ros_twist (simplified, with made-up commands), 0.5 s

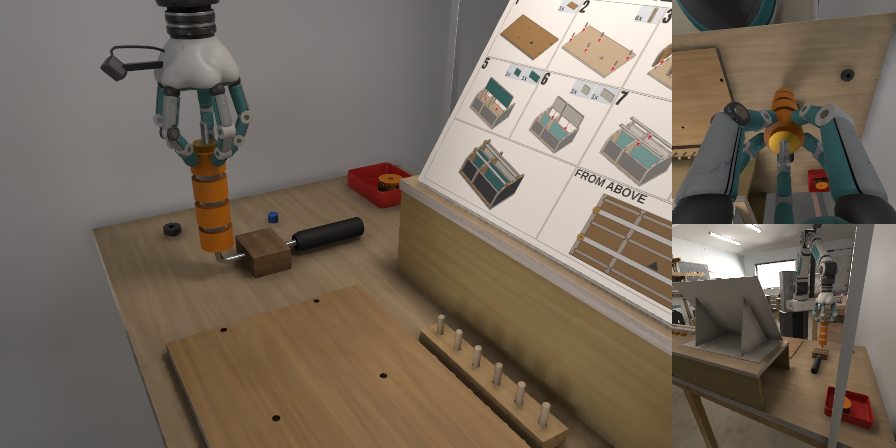R 563 -114 196, 0 0 -100, 98 -22 0, 40, tips 0 -27 146, 26 -9 146, 17 23 147, -17 23 146, -27 -9 147. Base. Camera -80 -498 455, 85 27 -45, 30 -96 0

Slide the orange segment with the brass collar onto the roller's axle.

twist: {linear: {x: -0.001, y: 0.000, z: 0.000}, angular: {x: 0.00, y: 0.00, z: 0.00}}
gripper: {position: 0.058}
thumb: {thumb_x: 0.000, thumb_y: -0.032, thumb_z: 0.007}
index: {index_x: 0.041, index_y: -0.012, index_z: 0.009}
middle: {middle_x: 0.029, middle_y: 0.033, middle_z: 0.009}
ring: {ring_x: -0.025, ring_y: 0.036, ring_z: 0.009}
little: {little_x: -0.042, little_y: -0.017, little_z: 0.009}
cmd_vel: {linear: {x: 0.000, y: 0.000}, angular: {z: 0.000}}
